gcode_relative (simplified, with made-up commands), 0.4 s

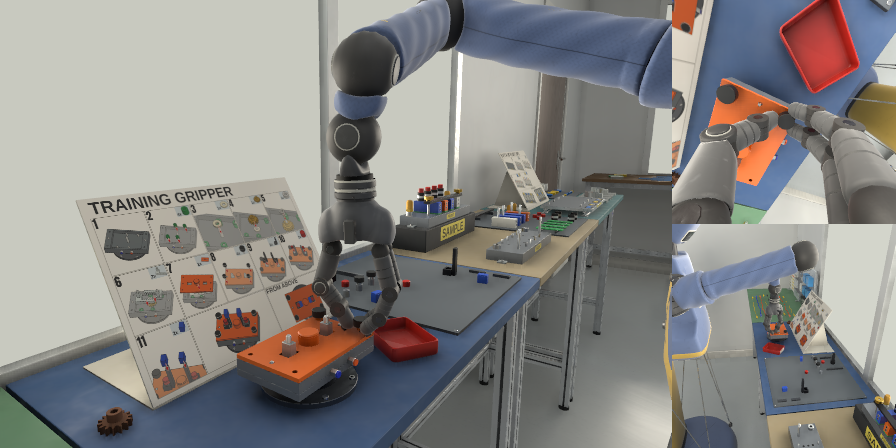R 545 109 78, -3 -1 -100, -92 -38 3, 10, tips 0 -18 176, 15 15 177, -15 15 179. Base. Camera 185 646 342, 59 -79 -19, -80 -60 -1

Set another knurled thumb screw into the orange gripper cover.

G91 G1 X0.1 Y-1.9 Z0.1 A0.2 B0.3 C-41.8 S0.0
